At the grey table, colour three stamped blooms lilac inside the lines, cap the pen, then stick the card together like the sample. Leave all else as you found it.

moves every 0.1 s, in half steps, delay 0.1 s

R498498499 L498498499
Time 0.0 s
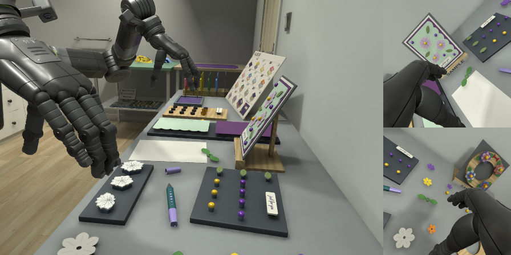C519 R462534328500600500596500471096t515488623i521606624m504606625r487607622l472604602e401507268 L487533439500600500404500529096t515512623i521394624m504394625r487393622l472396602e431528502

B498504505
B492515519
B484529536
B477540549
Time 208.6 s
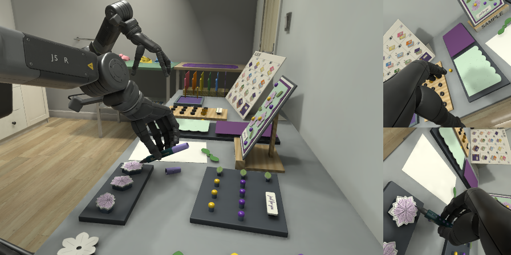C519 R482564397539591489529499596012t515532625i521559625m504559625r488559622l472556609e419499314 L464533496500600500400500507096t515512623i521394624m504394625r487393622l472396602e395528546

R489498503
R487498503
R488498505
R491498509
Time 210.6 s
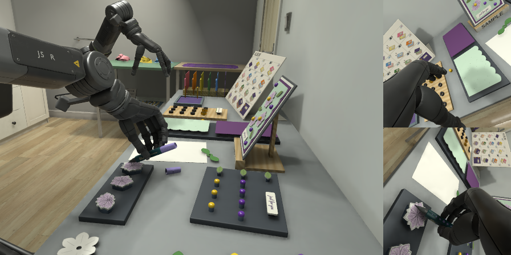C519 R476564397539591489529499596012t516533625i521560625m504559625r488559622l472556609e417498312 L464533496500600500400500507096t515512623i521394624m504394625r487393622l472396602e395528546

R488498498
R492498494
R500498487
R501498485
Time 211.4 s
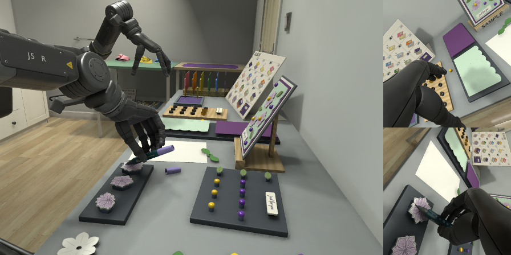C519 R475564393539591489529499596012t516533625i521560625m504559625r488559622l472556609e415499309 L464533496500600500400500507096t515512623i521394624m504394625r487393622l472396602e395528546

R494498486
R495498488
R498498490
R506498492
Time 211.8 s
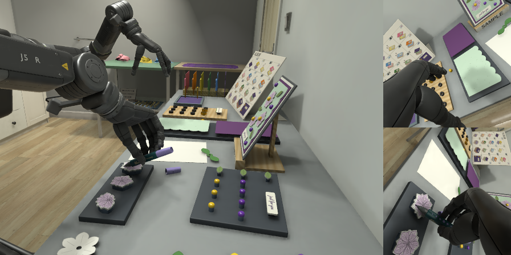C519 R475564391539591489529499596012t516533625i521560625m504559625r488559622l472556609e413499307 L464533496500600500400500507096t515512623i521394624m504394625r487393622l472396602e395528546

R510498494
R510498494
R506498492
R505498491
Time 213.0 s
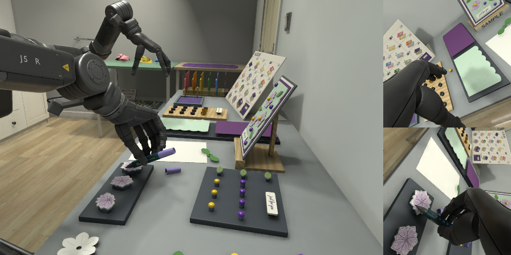C519 R475564390539591489529499596012t516533625i521560625m504559625r488559622l472556609e413498307 L464533496500600500400500507096t515512623i521394624m504394625r487393622l472396602e395528546

R489498503
R496498507
R502498510
R502498510
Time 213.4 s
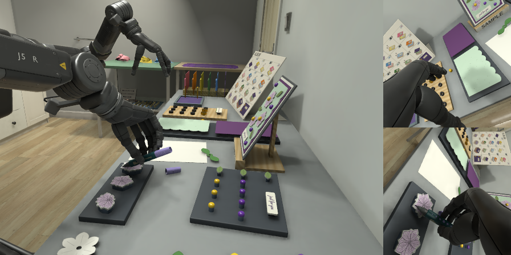C519 R474564391539591489529499596012t516533625i521560625m504559625r488559622l472556609e414498308 L464533496500600500400500507096t515512623i521394624m504394625r487393622l472396602e395528546

R500498509
R498498508
R499498506
R501498507
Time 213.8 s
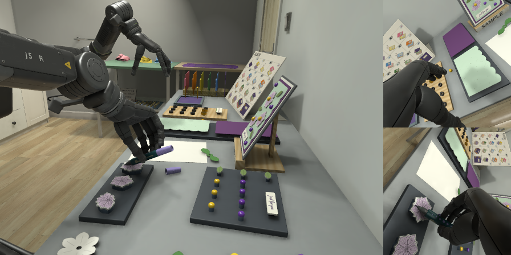C519 R475564394539591489529499596012t516533625i521560625m504559625r488559622l472556609e415498309 L464533496500600500400500507096t515512623i521394624m504394625r487393622l472396602e395528546

R502498510
R496498512
R492498512
R496498507
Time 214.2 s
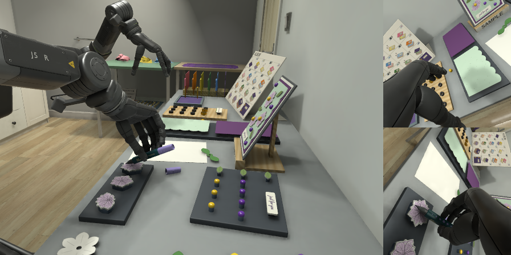C519 R474564396539591489529499596012t516533625i521560625m504559625r488559622l472556609e416498311 L464533496500600500400500507096t515512623i521394624m504394625r487393622l472396602e395528546

R504498505
R506498501
hold
hold
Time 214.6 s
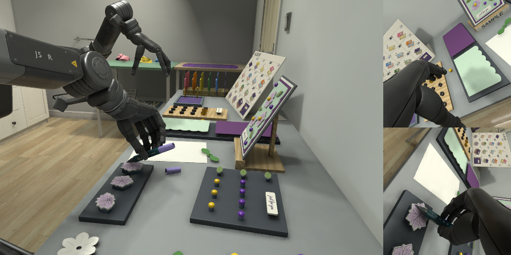C519 R475564397539591489529499596012t516533625i521560625m504559625r488559622l472556609e417498312 L464533496500600500400500507096t515512623i521394624m504394625r487393622l472396602e395528546

hold
R499494497
R500490496
R506482492
R512478486
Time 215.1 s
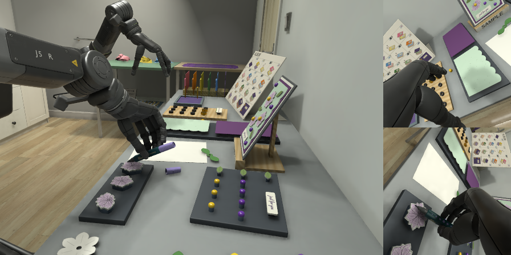C519 R476563397539591489529499596012t516533625i521560625m504559625r488559622l473556609e417498311 L464533496500600500400500507096t515512623i521394624m504394625r487393622l472396602e395528546

R521476482
R525478477
R522484480
R515490485
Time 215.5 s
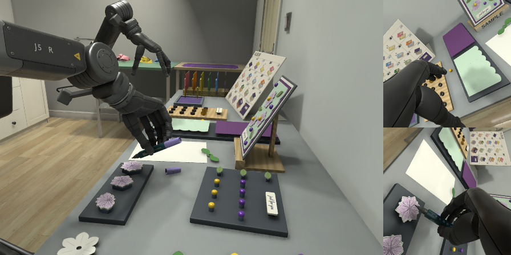C519 R480559393539591489529499596012t516533625i521560625m504559625r488559622l472556609e416497310 L464533496500600500400500507096t515512623i521394624m504394625r487393622l472396602e395528546

R506494492
hold
hold
hold
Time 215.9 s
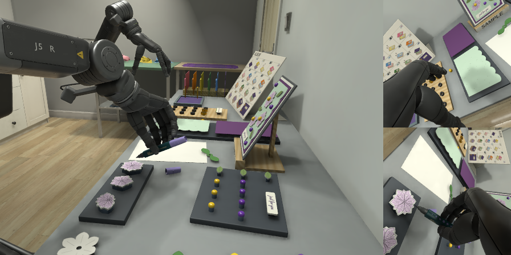C519 R482558392539591489529499596012t516533625i521560625m504559625r488559622l472556609e415497310 L464533496500600500400500507096t515512623i521394624m504394625r487393622l472396602e395528546

R497498494501500503500e498496499 L499498488500502500500t500495501i500505501m500506500r500506500l500504502
R498496486503500506500e496498495 L500498478500506500500t500489501i500511501m500511500r500511500l500508504
R499496472503500511500 L503502459500514500500t500493502i500504501m500504500r500506500l500504502
R499496459505500516500 L507502443500520500500t500483502i500508501m500505500r500506500l500505502
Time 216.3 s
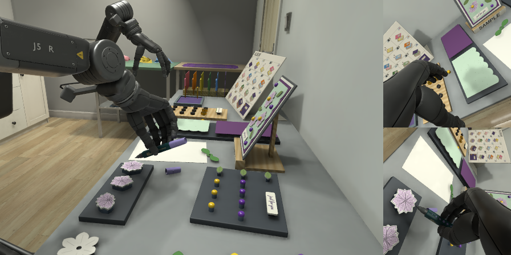C519 R482558388534594491529499596012t516533625i521560625m504559625r488559622l473556609e414497309 L465534491500600500401500513088t515504625i521402626m504401625r488402622l472402605e398529544

R499496445508500524500 L510506420500526500500t500497500i500503500m500503500l500498499
R499494436508500529500 L513506405500532500500t500493501i500505501m500503500l500502501
R496494433509500530500 L513508396500536500500t501483500i500509501m500506500
R496494433509500530500 L513508392498536499500t500503499i500499499m500501500r500501500
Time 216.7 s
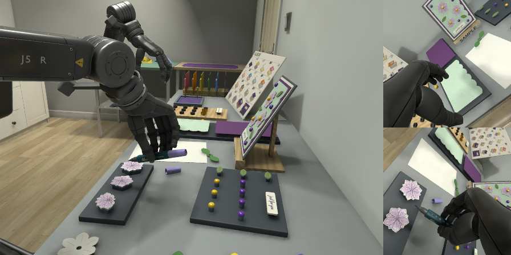C519 R481557378517598495529499596012t516533625i521560625m504559625r488559622l473556609e411503304 L467535474499600500405499532073t515494626i521408627m504405625r488404622l472403606e411533535

R497494440509500527500e492516489 L514508390498536499500t500493500i500504500m500503500
R497494453507500522500e499508497 L514508390498536499500t499513498i500494499m500499500
R498496470504500513500 L514508395498536499500l501501501
R498498481502500510500 L513510392498538499500i500497499
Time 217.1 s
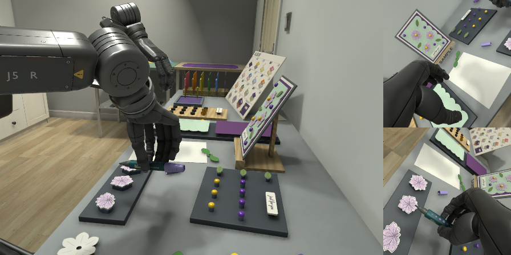C519 R480557368502600501529499596012t516533625i521560625m504559625r488559622l472556609e410505302 L471537452499600499417500555076t515497625i521407626m504406625r488405622l472404606e423536522

L514510395499536502500l500501500
R499496497 L513508392499538502500
L514508395498536499500
L512508394498536499500
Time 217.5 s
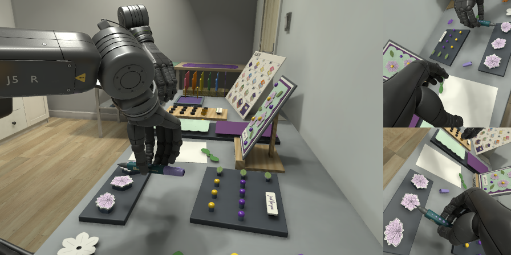C519 R481557366500600501529499596012t516533625i521560625m504559625r488559622l472556609e410506302 L475540427498600499437499577080t515501624i521406625m504406625r488405622l473408608e433537506

L513508396498534499500
L514508399498534499500
L513508414498530499500
L508504432498524499500
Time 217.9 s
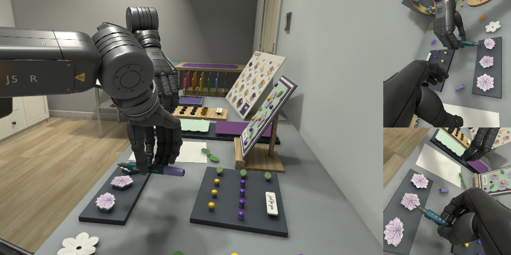C519 R480557366500600501529499596012t516533625i521560625m504559625r488559622l472556609e410506302 L477542409498600500454499589080t515501624i521406625m504406625r488405622l473408608e439536489

L504502457498516499500
L500500473498510499500
L499500488
hold
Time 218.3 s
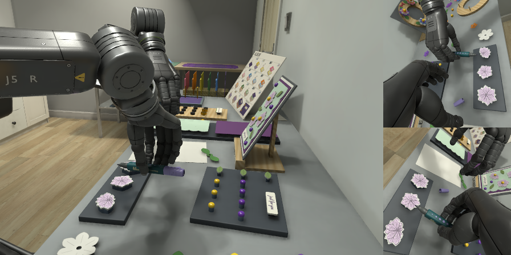C519 R480557366500600501529499596012t516533625i521560625m504559625r488559622l472556609e410506302 L478542402498600499462500592080t515501624i521406625m504406625r488405622l473408608e440535483

L499498502500500500500
hold
hold
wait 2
R498498504 L495496504
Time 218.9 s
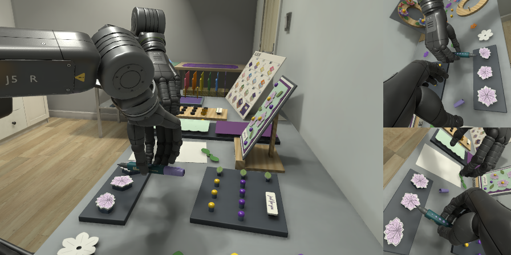C519 R480557366500600501529499596012t516533625i521560625m504559625r488559622l472556609e410506302 L478542402498600499462500592080t515501624i521406625m504406625r488405622l473408608e440535483

L497494505
hold
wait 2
L499502502t500495500i500505500m500505500r500505500l500506501
L504506502t500489500i500511500m500511500r500511500l500512501
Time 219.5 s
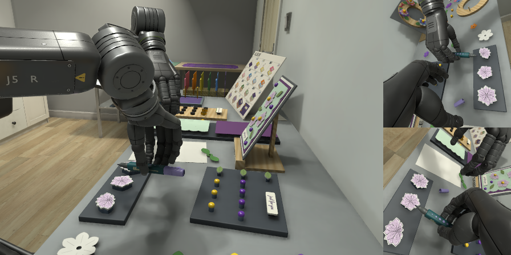C519 R480557367500600501529499596012t516533625i521560625m504559625r488559622l472556609e410506302 L478542403498600499462500592079t515501624i521406625m504406625r488405622l473408608e440535483

L508512502t500488500i500512500m500512500r500512500l500511500
L512518502t500488500i500512500m500512500r500512500
L517524502t500489500i500512500m500512500r500512500l499507499
L521526502500498500500t500490500i500512500m500512500r500512500l499505500
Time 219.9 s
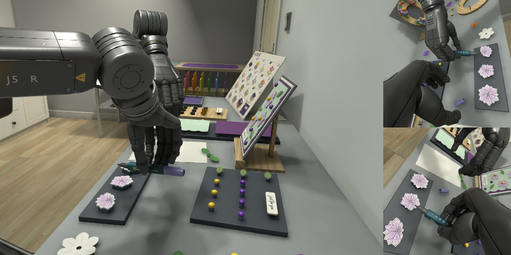C519 R480557367500600501529499596012t516533625i521560625m504559625r488559622l472556609e410506302 L481546403498600499462500592049t515486624i521422625m504422625r488421622l473422609e440536483

L521526502t500490500i500510500m500511500r500511500l500506500
L521526504t500491500i500505500m500505500r500505500l500505500
L521526504t500497500i500503500m500503500r500503500
L521526502t500497500
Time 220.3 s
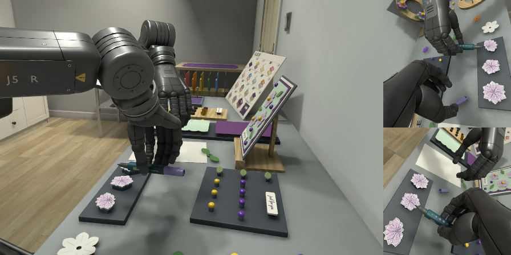C519 R481557367500600501529499596012t516533625i521560625m504559625r488559622l472556609e410506302 L485551403497600499461499592029t515476624i521431625m504432625r488431622l472428609e440539482

L523528503t501496499i500504499m500502499
L521528502t500498500i500501500m500501500r500501500
L521528502
L521526502
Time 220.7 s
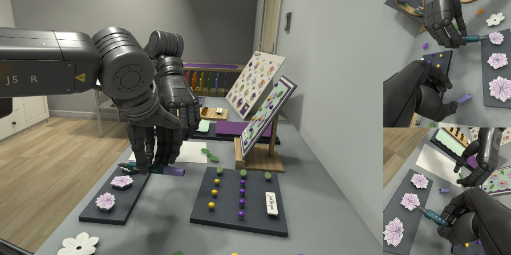C519 R480557367500600501529499596012t516533625i521560625m504559625r488559622l472556609e410506302 L490557403497600499461499592025t515473624i521434625m504433625r488432622l472430609e439540481

L520524501i500499500
L515520501500498500500
L512516504
L507508504
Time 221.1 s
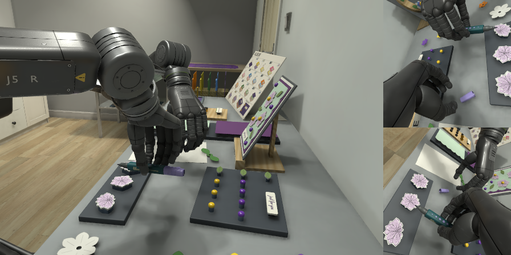C519 R481557367500600501529499596012t516533625i521560625m504559625r488559622l472556609e410506302 L494562403497600500460499592026t515474624i521433625m504433625r488432622l472430609e439541479

hold
hold
hold
L495504502
L491512500
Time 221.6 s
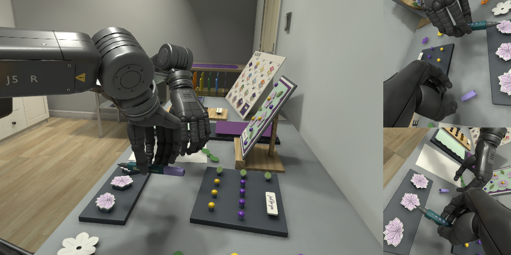C519 R480557367500600501529499596012t516533625i521560625m504559625r488559622l472556609e410506302 L495563403497600499460499592026t515474624i521433625m504433625r488432622l472430609e439542479

L486526497
L481534497
L481540497e490522511
L483538498498502499500
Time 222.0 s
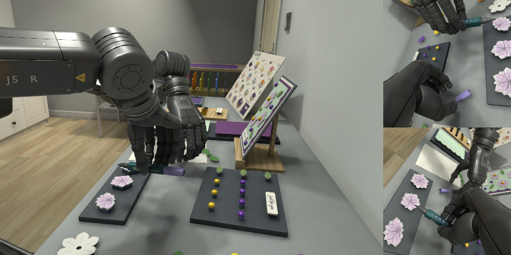C519 R480557366500600501529499596012t516533625i521560625m504559625r488559622l472556609e410506302 L492569402497600499460499592026t515474624i521433625m504433625r488432622l472430609e437546481

L488530498
R498498504 L493522501
L497514501
L499512502
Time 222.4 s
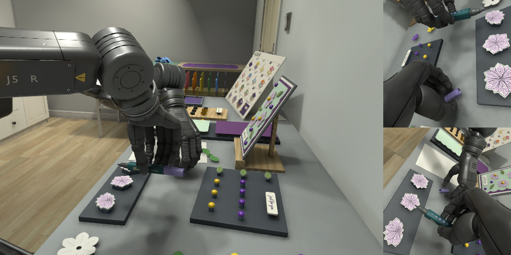C519 R480557367500600501529499596012t516533625i521560625m504559625r488559622l472556609e410506302 L490575401498600499461500592026t515474624i521433625m504433625r488432622l472430609e436549482

L499506502
L498504504
hold
Lm500499500
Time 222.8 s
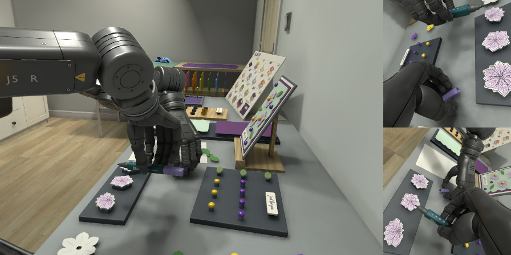C519 R480557367500600501529499596012t516533625i521560625m504559625r488559622l472556609e411506302 L491576401498600499461500592026t515473624i521433625m504433625r488432622l472430609e436549482

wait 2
L497502501
L497500501t500497500i500502500m500502500r500503500l500503500
Lt500495500i500504500m500505500r500505500l500505500
Li500504500r500505500l500505500
Lt500494500i500505500m500505500r500505500l500505500
Lt500494500i500505500m500505500r500505500l500505500
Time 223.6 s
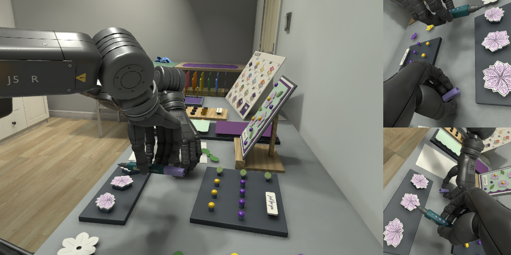C519 R480557367500600501529499596012t516533625i521560625m504559625r488559622l472556609e411506302 L490576401497600499461500592019t515471625i521436625m504437625r488437622l472435609e436549482

Li500505500m500505500r500505500l500505500
Lt500494499i500505500m500505500r500504500l500504500
Lt501491497i500503499m500501499r500505500l500505500
Lt502479493i500508497m500503498
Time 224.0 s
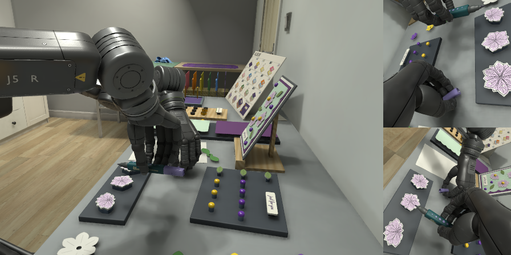C519 R480557367500600501529499596012t516533625i521560625m504559625r488559622l472556609e411506302 L490576401498600499461500592011t515468625i521441626m504442626r488443622l472440609e436549482

Lt503471487i499513494m500506496r500502500
Lt503474489
Lt503475489i499515494m500509496r500501500
Lt503475489i499517493
